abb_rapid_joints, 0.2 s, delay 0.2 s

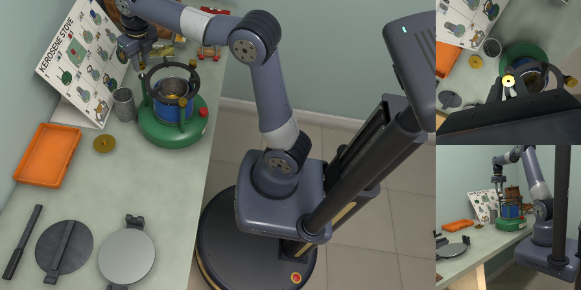R joints 22 33 59 0 88 -168, 533 -187 269, 0 0 -100, -55 -83 0, 26. Torso joints 458. Base. Camera 266 554 1035, 0 -54 -84, -99 -13 9
MoveAbsJ [21.6,32.9,59.2,-0.1,87.6,-168.1], vmax, fine, tool0;
g_MoveTo 25.7;
Set_torso [458.3];
Set_base [0.0,0.0,0.0];

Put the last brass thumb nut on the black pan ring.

MoveAbsJ [21.6,33.1,59.7,-0.1,86.9,-168.1], vmax, fine, tool0;
g_MoveTo 22.1;
